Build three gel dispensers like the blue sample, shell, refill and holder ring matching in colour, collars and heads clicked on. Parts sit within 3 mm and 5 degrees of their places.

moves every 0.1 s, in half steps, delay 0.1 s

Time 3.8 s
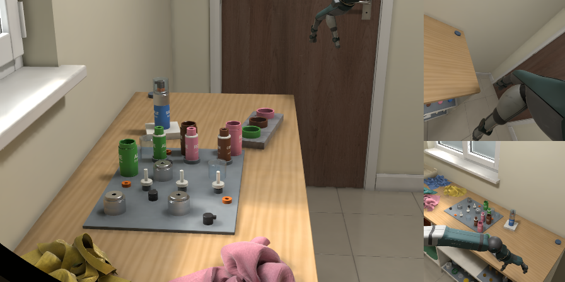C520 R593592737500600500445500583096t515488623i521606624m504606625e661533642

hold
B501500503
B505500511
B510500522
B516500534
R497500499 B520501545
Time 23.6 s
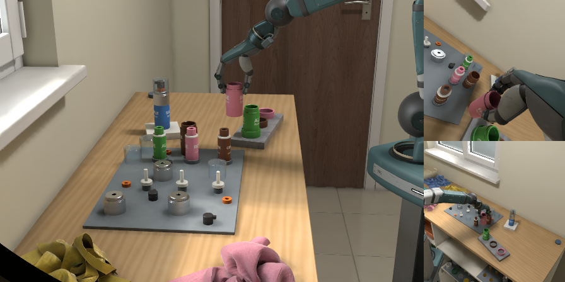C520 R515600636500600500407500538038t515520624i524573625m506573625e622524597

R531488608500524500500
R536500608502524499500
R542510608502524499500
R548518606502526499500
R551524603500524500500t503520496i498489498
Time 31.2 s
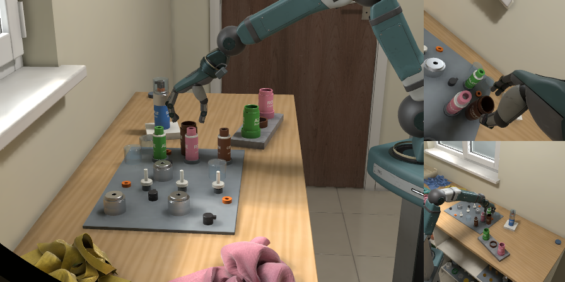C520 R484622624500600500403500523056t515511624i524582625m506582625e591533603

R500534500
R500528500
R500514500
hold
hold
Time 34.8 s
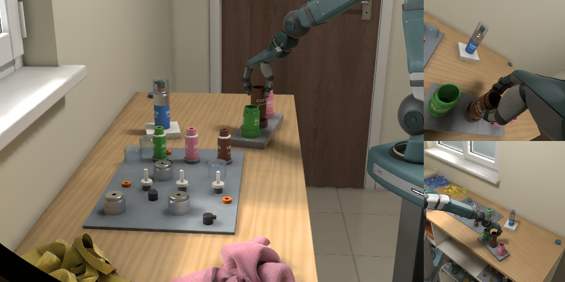C520 R534616669500600500423500564038t515519624i524573625m506573625e619525602

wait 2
R500500500
R500502500
R501504502
R501506502
R501506502
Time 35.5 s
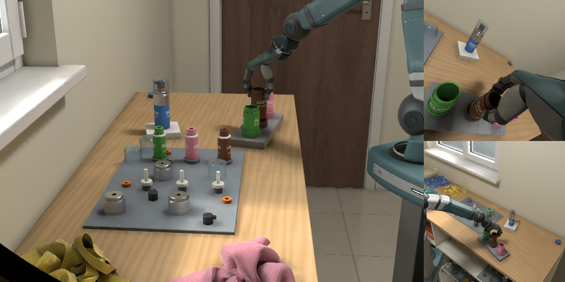C520 R534617669500600500423500564038t515519624i524573625m506573625e619525603

R500508500
R500510500
R500512500
R500510500
R500510500
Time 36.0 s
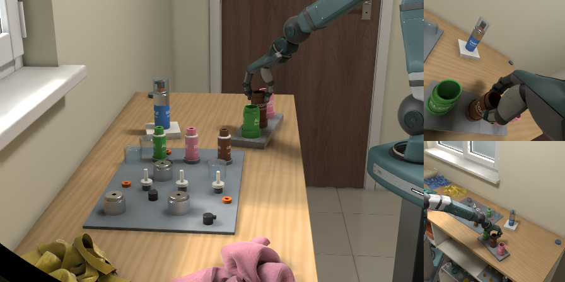C520 R534620669500600500423500564038t515519624i524573625m506573625e618525604

R500510500t502520496
R500510500
R500508500
R500508500
R500510500
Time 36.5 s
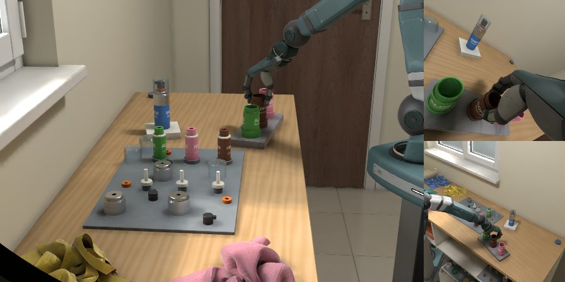C520 R534622669500600500423500564038t515519624i524573625m506573625e617525604

R500510500
R500510500
hold
hold
Rt502515497i499492499m500493498
Rt501505499i500497499m500497499
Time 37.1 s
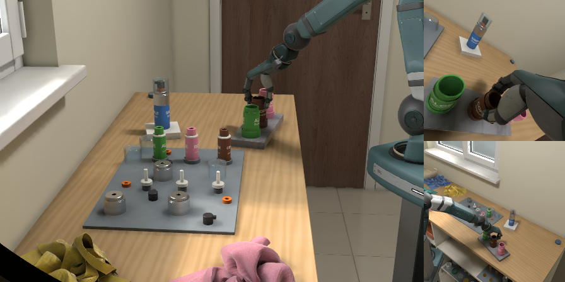C520 R534624669500600500423500564038t515519624i524573625m506573625e616525605

Rt500499500i500501500m500501500
Rt500497500i500503500m500503500
Rt500496500i500505500m500505500
Rt500496500i500506500m500506500
Ri500504500
Rt500499500m500502500
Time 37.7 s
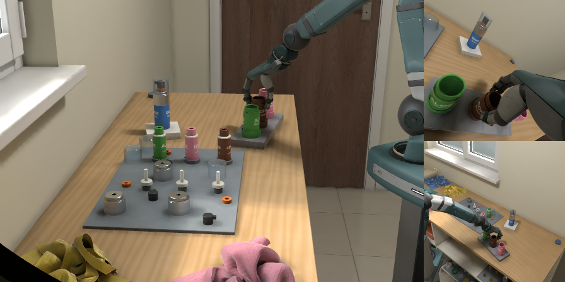C520 R534624669500600500423500564049t515514624i524579625m506578625e616525605

R500496500t500497500i500504500m500504500
R500476500
R499454498t500506500i500495500m500495500
R494440491500498500500t500506500i500495500m500495500
R486436482500494500500i500495500m500495500
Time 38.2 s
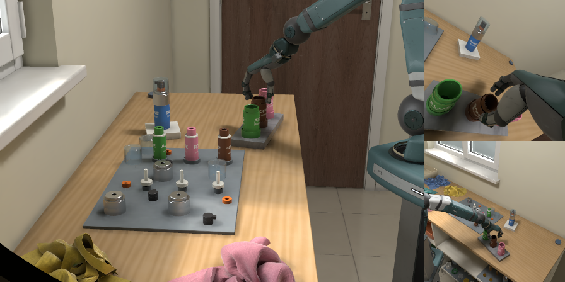C520 R533616669500600500423500564046t515516624i524578625m506578625e619525602

R468442457500486500500t500504500i500495500m500495500
R450452433500480500500t500504500i500495500
R440466412500476500500t499500500i500499500m500499500
R438478402500474500500t500506499i499497499m500498499
R441488392500472500500t500499500i500499500m500499500
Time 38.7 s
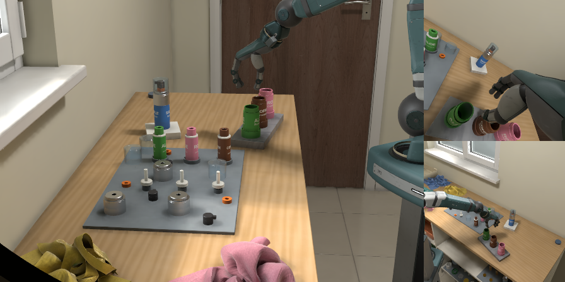C520 R522605652500600500413500550038t515520624i524573625m506574625e621524599

R445494386498472501500t500506499i499496499m500497499
R450502382498472501500t501510498i500494499m500494499
R456508382498472501500t500499500i500501500m500501500
R462516380498472501500t500496501m500502501
R467524384498474501500i500504501
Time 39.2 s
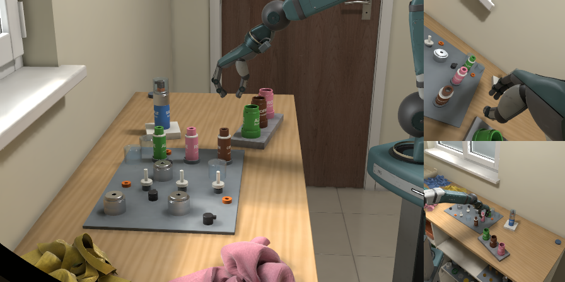C520 R511606625500600501404500527032t515524624i524571625m506572625e620524597

R477532397498478501500
R485538418498482501500
R490540446500488500500
R495536472
R497522488
